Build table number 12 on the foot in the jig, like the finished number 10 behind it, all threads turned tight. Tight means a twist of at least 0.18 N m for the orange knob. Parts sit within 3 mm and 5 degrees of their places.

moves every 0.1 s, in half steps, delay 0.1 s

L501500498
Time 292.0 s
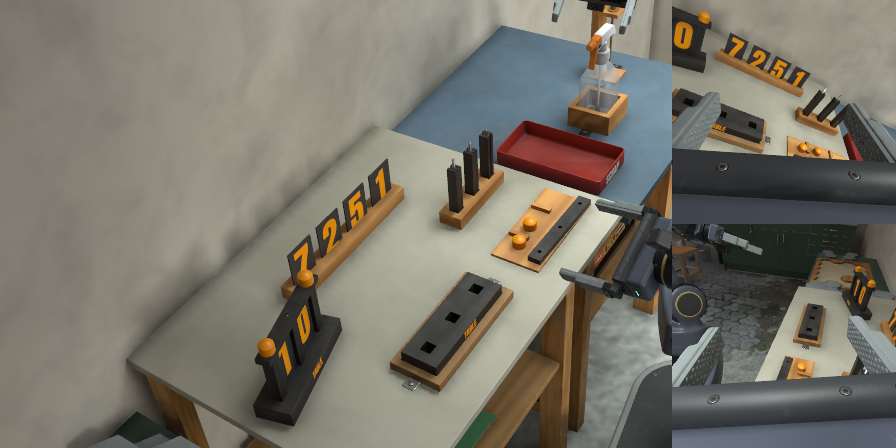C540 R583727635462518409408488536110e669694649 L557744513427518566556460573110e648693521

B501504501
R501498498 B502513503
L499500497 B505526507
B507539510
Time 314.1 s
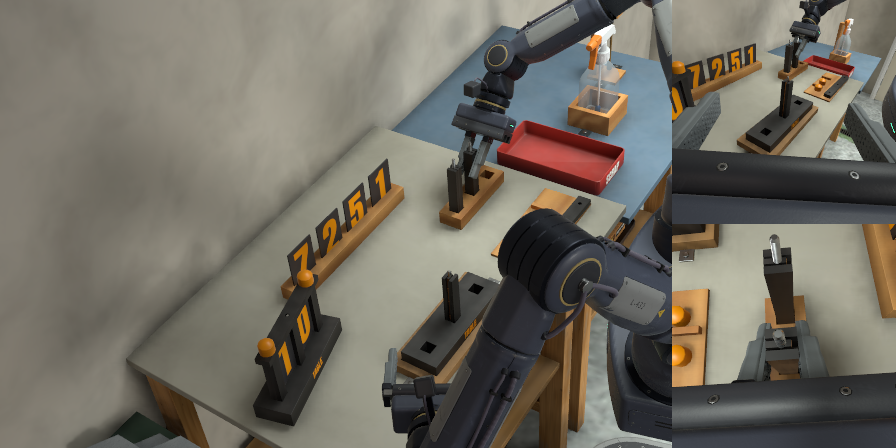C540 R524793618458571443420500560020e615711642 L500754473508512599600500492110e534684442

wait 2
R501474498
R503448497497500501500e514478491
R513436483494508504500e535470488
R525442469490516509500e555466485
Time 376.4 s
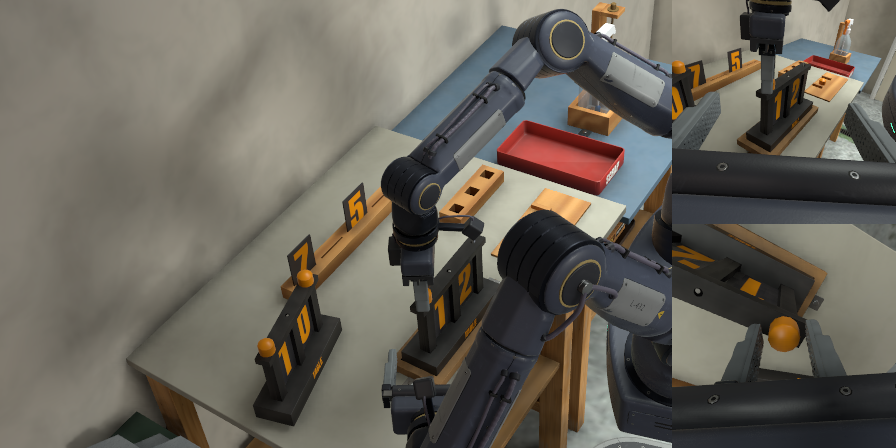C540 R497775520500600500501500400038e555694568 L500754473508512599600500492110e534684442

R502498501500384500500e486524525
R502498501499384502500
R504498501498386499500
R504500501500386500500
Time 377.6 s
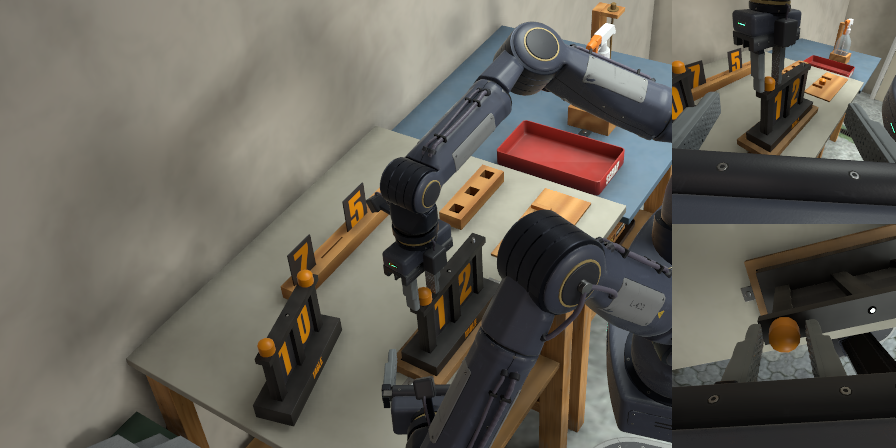C540 R497775520501600500562500579038e549705578 L500754473508512599600500492110e534684442

R504498501500384500500
R504498501500384500500e491524507
R504500501500386500500
R501500503499390502500
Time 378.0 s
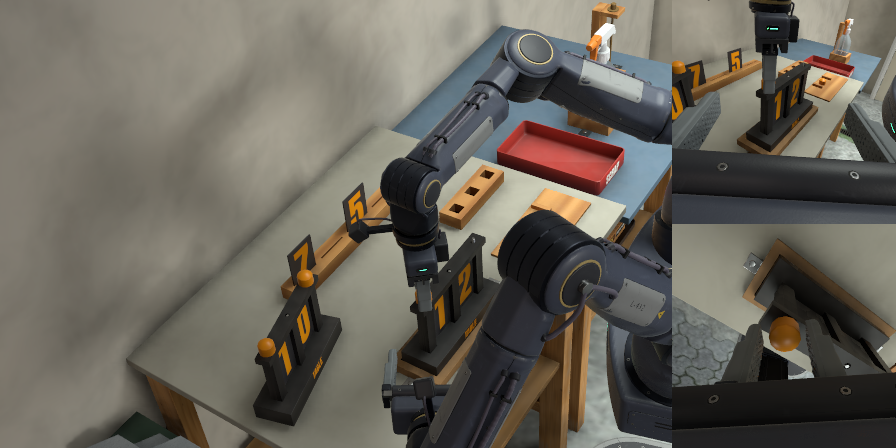C540 R497775520500600500484500599038e547710580 L500754473508512599600500492110e534684442

R502498501500420500500
R504498500500452500500
R504498500500478500500
hold
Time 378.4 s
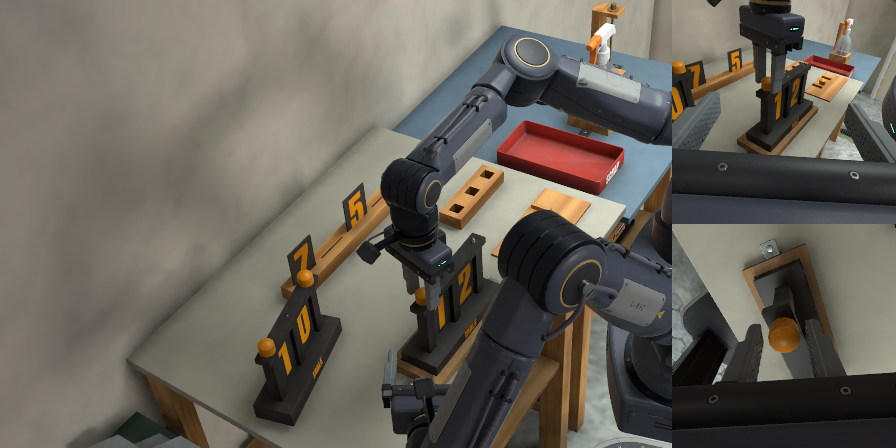C540 R498775520500600500438500578038e546712581 L500754473508512599600500492110e534684442

R501498503
R502498501500502500482
hold
hold
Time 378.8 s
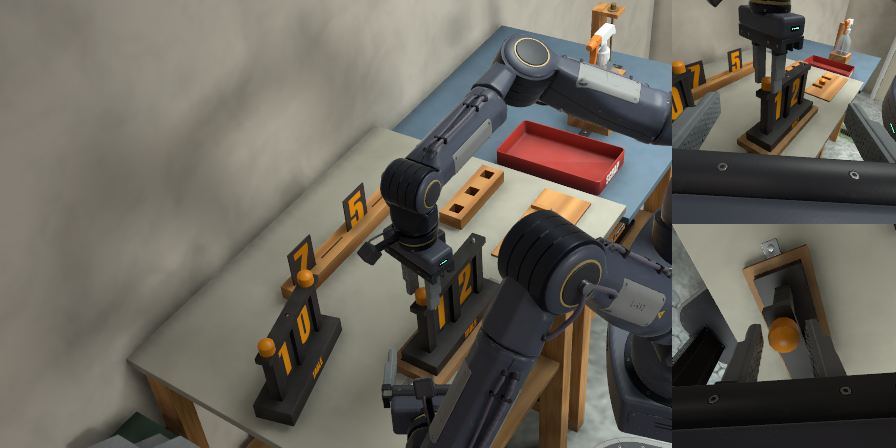C540 R497775520501600500437500578038e546712581 L500754473508512599600500492110e534684442

hold
hold
hold
R503498503500508500500
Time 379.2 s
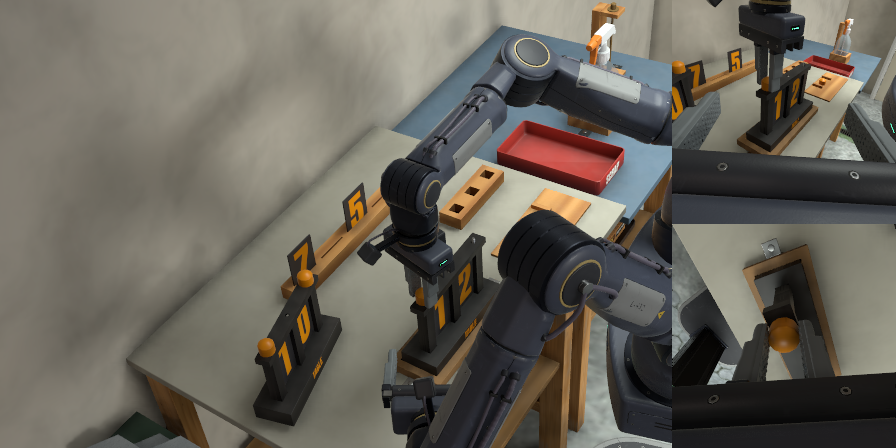C540 R497775520501600500437500578026e546712581 L500754473508512599600500492110e534684442

R503498503500546500490e500500500
R504498501499588502500
R502498501500612500500
R502498501500618500500
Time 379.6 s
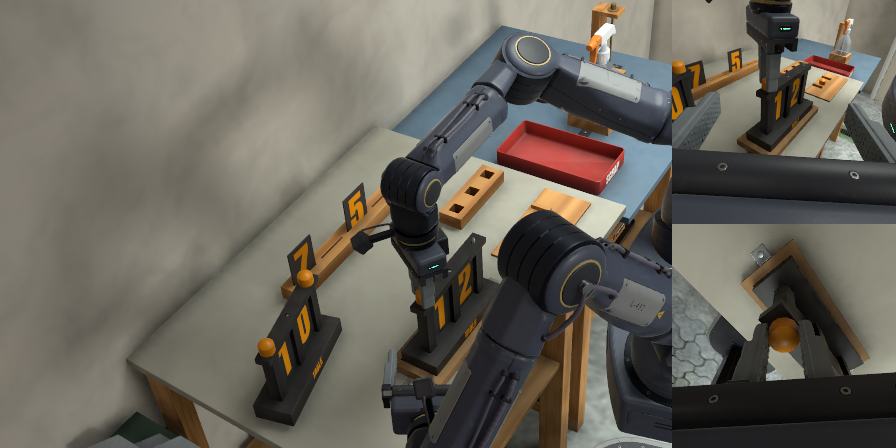C540 R498775520500600499474501597026e547711581 L500754473508512599600500492110e534684442

R502498501502616501500e504484489
R504498501502616501500
R504498501500618500500
R504500501500620500500
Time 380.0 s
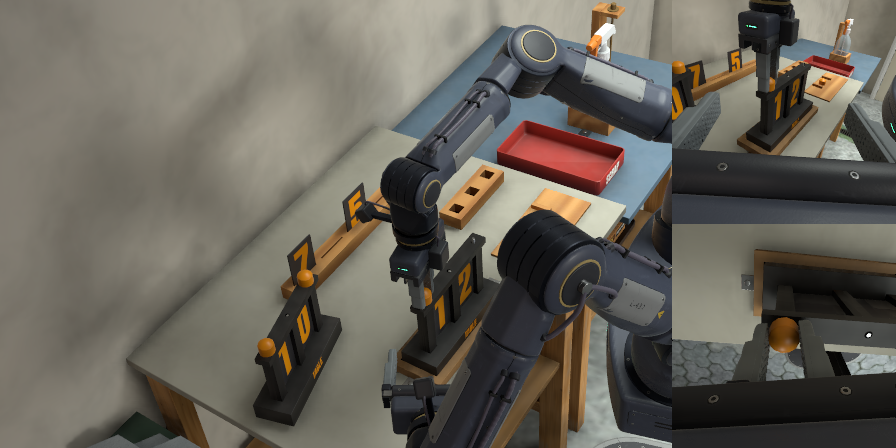C540 R497775520500600499554500584026e548707579 L500754473508512599600500492110e534684442

R504498501502620501500e506484485
R502498501502618501500
R502498501500616500500
R504498501500618500500
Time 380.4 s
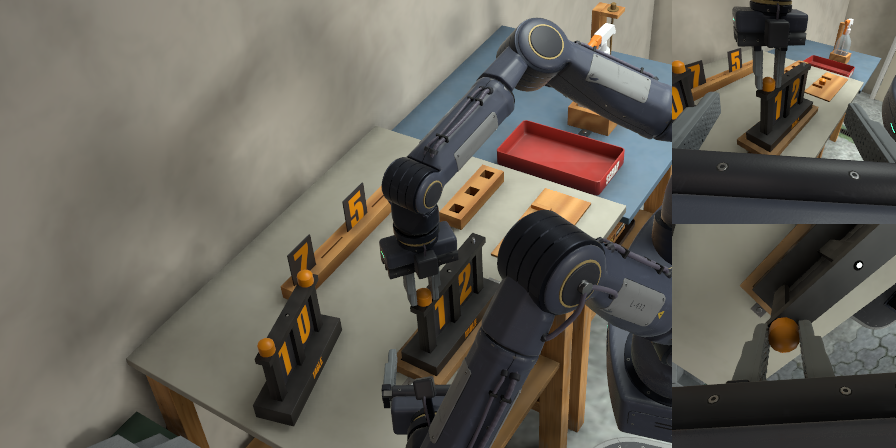C540 R497775520500600500599500517026e550703577 L500754473508512599600500492110e534684442

R504500501500620500500
R504500501500616500500e506486483
R502498501501618498500
R502498501501620498500
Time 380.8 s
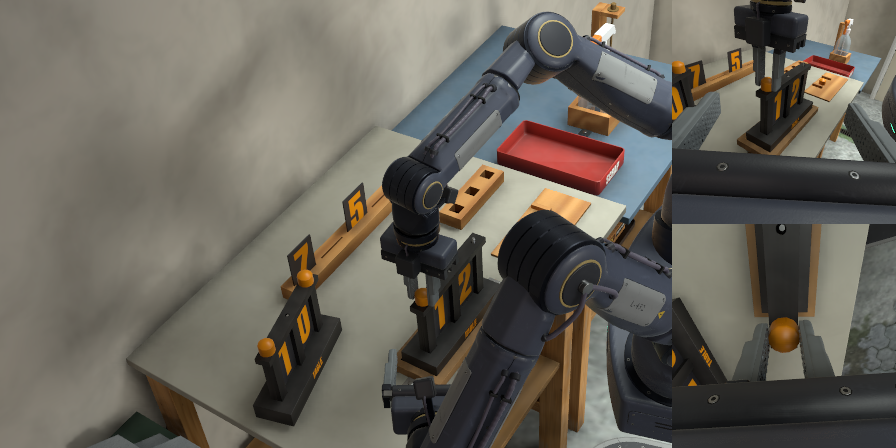C540 R497775520499600500578500438026e553698574 L500754473508512599600500492110e534684442

R504500501500620500500
R504500501500618500500
R504500501500618500500e507486481
R504500501500618500500
